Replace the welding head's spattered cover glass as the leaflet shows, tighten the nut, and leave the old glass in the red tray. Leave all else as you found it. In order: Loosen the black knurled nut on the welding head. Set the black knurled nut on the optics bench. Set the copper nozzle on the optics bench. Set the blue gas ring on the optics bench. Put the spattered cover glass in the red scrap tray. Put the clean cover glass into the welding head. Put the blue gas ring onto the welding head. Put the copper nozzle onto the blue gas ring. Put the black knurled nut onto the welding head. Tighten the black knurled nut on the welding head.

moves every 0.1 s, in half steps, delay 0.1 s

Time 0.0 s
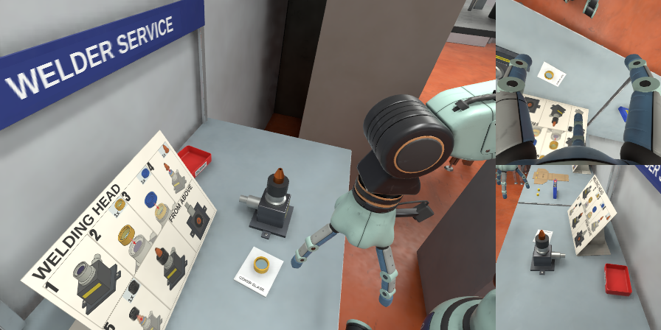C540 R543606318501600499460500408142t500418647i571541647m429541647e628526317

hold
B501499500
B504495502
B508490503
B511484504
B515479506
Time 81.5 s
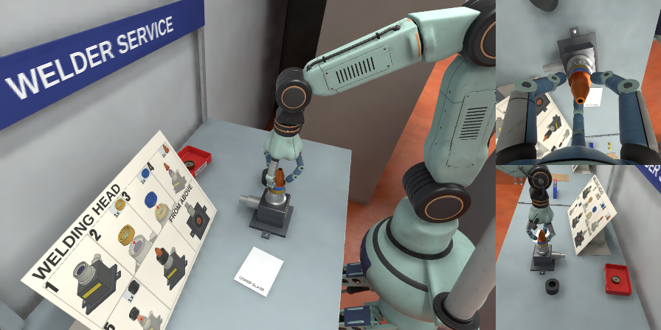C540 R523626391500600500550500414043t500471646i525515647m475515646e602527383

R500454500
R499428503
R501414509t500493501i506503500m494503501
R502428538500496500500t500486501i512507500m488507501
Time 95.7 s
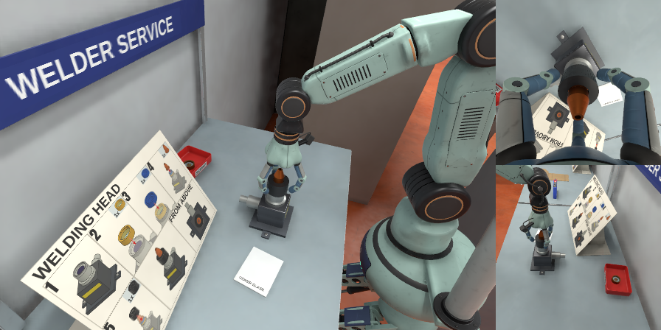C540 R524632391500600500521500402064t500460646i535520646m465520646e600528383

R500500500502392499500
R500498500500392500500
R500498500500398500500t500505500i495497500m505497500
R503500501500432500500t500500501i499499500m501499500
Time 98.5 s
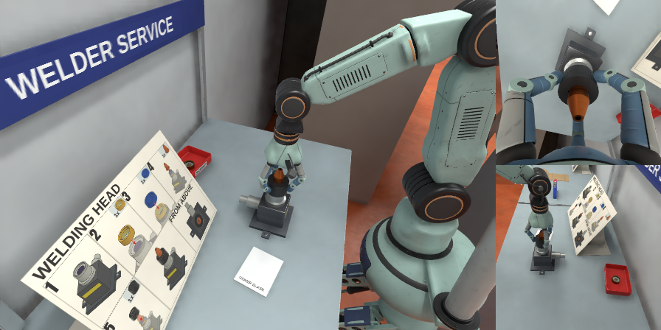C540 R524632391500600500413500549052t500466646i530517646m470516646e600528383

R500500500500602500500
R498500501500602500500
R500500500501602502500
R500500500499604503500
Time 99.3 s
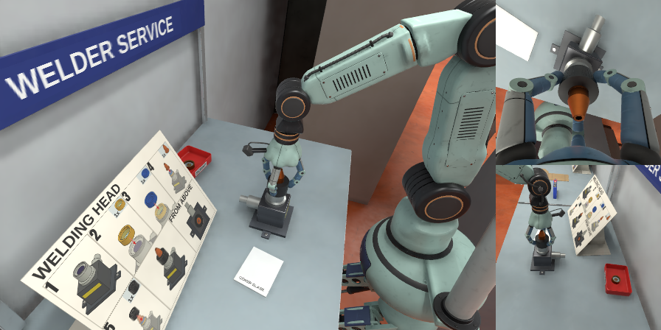C540 R524632391500600500549500587052t500467646i530517646m471516646e600528384

R500500500501602502500
R500500500500602500500
R500500500500596500500
R500500500500558500500
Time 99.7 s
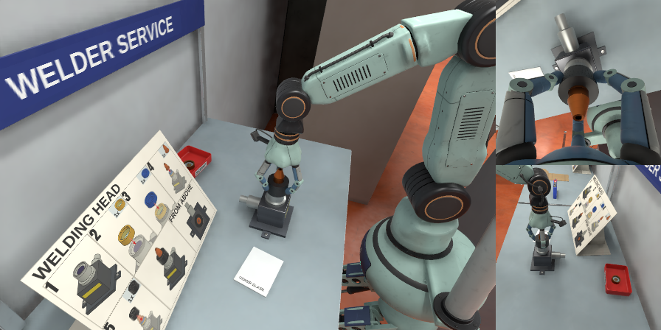C540 R524632391500600500596500528052t500466646i530517646m471516646e600528383

R500500500500518500500
hold
hold
R500500500500494500500t500507498i490496497m510495497
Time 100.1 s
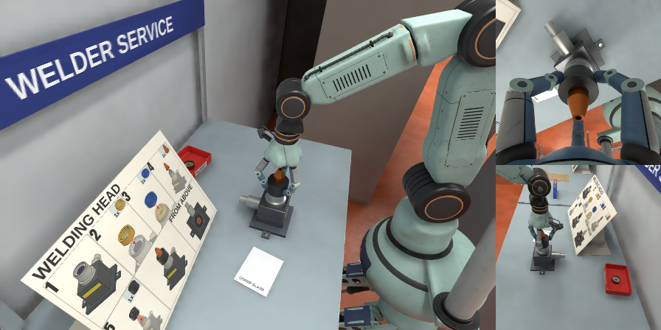C540 R524632391500600500599500512052t500466646i530517646m471516646e600528383

R500500500500490500500t500499500i499500500m501500500
Rt500498500i502501500m498501500
R500500500500490500500t500496500i504501500m497502500
R500500500500454500500i503501500
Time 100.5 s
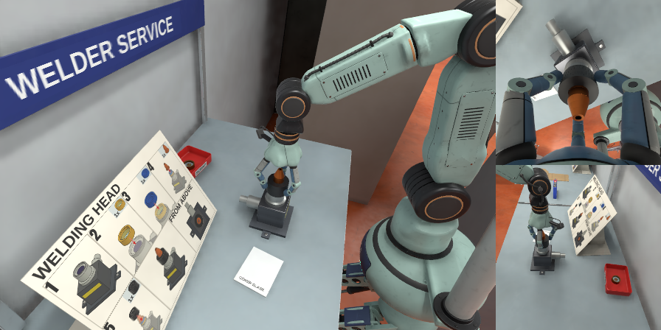C540 R524632391500600500599500517056t500464646i531518646m468517646e600528383

R500500500502414499500
R500500500502396499500t500498500i501501500m498502500
R500500500500392500500i501501500
R500500500500392500500t500498501
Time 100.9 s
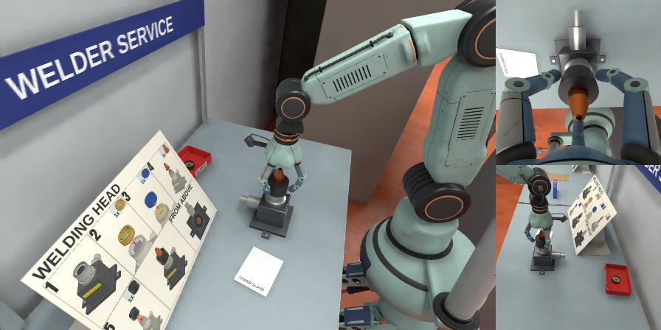C540 R524632391500600500569500572062t500461646i534519646m466519646e600528383

R500500500500392500500i501501501
R500500500500392500500
R500500500500392500500
R500500500502392499500
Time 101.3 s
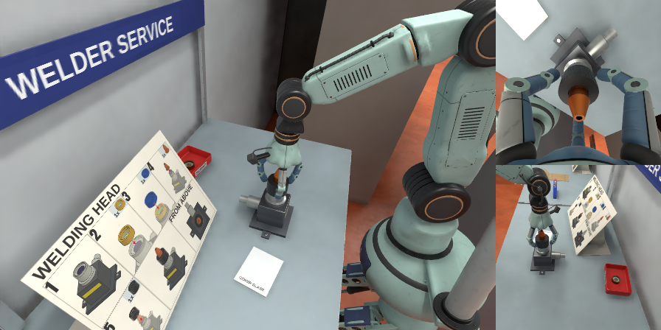C540 R524632391500600500493500600065t500459647i535520647m465520646e601528383

R500500500502392499500
R500500500499394498500
R498500501499392498500
R498500501502392499500
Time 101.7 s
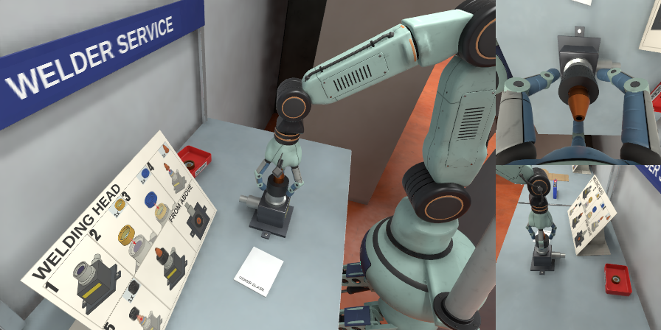C540 R524632391500600500422500563065t500459647i535520647m465520646e600528383

R500500500502394499500
R502500499500392500500
R500500500500392500500
R500500500502392499500
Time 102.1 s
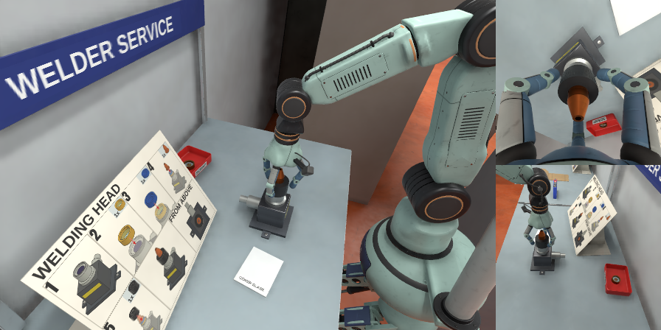C540 R524632391500600500401500485065t500459647i535520647m465520646e601528383

R500500500502394499500
R500500500501392497500
R500500500501392497500
R500500500500394500500
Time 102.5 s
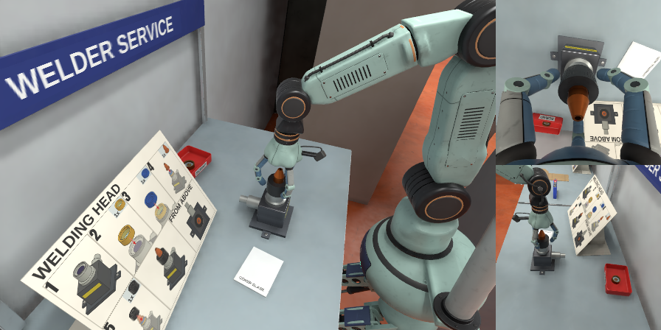C540 R524632391500600500452500412065t500459647i535520647m465520646e600528383

R500500500500392500500
R500500500500392500500
R500500500502392499500
R500500500502392499500
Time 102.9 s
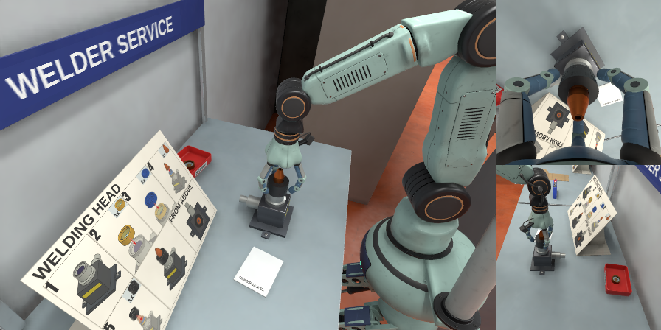C540 R524632391500600500521500402065t500459647i535520647m465520646e600528383

R500500500500392500500
R500500500500394500500
R500500500500400500500t500505500i495497500m505497501
R500500500500432500500m508495501
